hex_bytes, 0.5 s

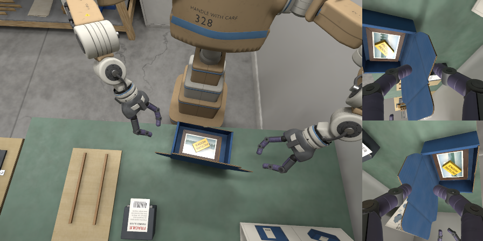R -93 574 148, 36 83 -43, 54 19 82, 30, tips 0 -24 146, 0 23 147. L 275 579 47, -49 83 -27, 20 -20 -96, 30, tips 0 23 146, 0 -23 146. Base. Camera 824, 0 96 29, 100 -1 0

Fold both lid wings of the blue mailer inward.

7B868094180A80A819C258008008008008008007B290F99381D7F781AC29800800800800800800800800800
